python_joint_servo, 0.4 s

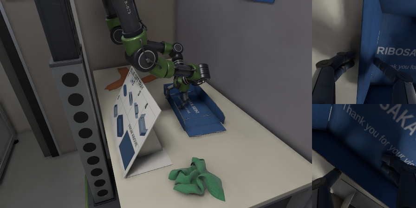R joints -12 7 64 49 -104 64, 364 -43 35, -27 19 -94, 57 -76 -32, 75, tips 0 -47 146, 12 46 147, -12 45 147. L joints -6 4 71 45 -78 80, 456 98 23, 0 -6 -100, -8 -99 6, 40, tips 0 29 145, 12 -28 147, -12 -28 146. Torso joints 795. Base. Camera -3 -937 625, 24 81 -53, 95 -30 -4
right.servo_j([-0.211, 0.120, 1.122, 0.862, -1.813, 1.117])
right.gripper.move(0.075)
right.move_thumb(0.000, -0.047, 0.146)
right.move_index(0.012, 0.046, 0.147)
right.move_middle(-0.012, 0.045, 0.147)
left.servo_j([-0.099, 0.067, 1.242, 0.783, -1.369, 1.397])
left.gripper.move(0.040)
left.move_thumb(0.000, 0.029, 0.145)
left.move_index(0.012, -0.028, 0.147)
left.move_middle(-0.012, -0.028, 0.146)
torso.move(0.795)
base.move(0.000, 0.000, 0.000)

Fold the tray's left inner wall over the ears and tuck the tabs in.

right.servo_j([-0.208, 0.134, 1.086, 0.865, -1.813, 1.106])
right.gripper.move(0.079)
right.move_thumb(0.000, -0.046, 0.146)
right.move_index(0.012, 0.056, 0.147)
right.move_middle(-0.012, 0.045, 0.146)
left.servo_j([-0.099, 0.069, 1.237, 0.782, -1.368, 1.396])
left.gripper.move(0.035)
left.move_thumb(0.000, 0.028, 0.145)
left.move_index(0.012, -0.023, 0.146)
left.move_middle(-0.012, -0.025, 0.147)
